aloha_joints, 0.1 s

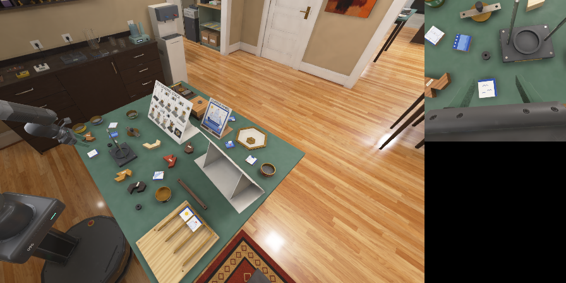R joints -88 35 104 130 -24 80, 105 460 964, 33 40 -86, 77 -63 0, 74. Torso joints 530. Base. Camera 963 -135 1728, -10 67 -73, 99 14 -1
[-1.528, 0.605, 1.811, 2.270, -0.416, 1.398, 0.67, 0.530, 0.000, 0.000, 0.000]

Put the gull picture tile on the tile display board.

[-1.524, 0.603, 1.814, 2.268, -0.412, 1.397, 0.67, 0.530, -0.013, 0.010, 0.040]
